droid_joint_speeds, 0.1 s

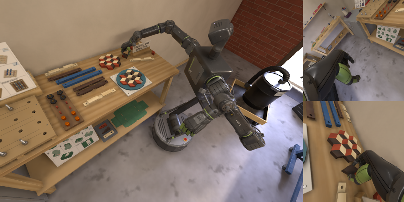R joints 107 70 -122 83 76 -44 37, 551 -490 80, 0 -1 -100, 97 -25 0, 17, tips 15 25 124, 15 69 125, 7 45 63, -10 42 57, -22 42 52. L joints 131 98 -91 126 84 -97 39, 335 429 282, 1 0 -100, -97 -26 -1, 29, tips 14 -16 124, 15 -77 125, 6 -44 74, -10 -41 66, -21 -39 59. Torso joints 420. Base. Camera 647 678 889, -23 -57 -79, -97 20 14

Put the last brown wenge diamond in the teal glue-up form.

[-0.05, -0.15, 0.11, 0.62, -0.59, -0.39, 1.05, 0.98, 0.000, 0.000, 0.000, 0.000, 0.000, 0.000, 0.000, 0.000, 0.000, -0.009, 0.007, -0.008, 0.000, 0.000, 0.000, 0.00, 0.00, 0.00, 0.00, 0.00, 0.00, 0.00, 0.70, 0.000, 0.000, 0.000, 0.000, 0.000, 0.000, 0.000, 0.000, 0.000, 0.000, 0.000, 0.000, 0.000, 0.000, 0.000, 0.000, 0.000, 0.000, 0.00]
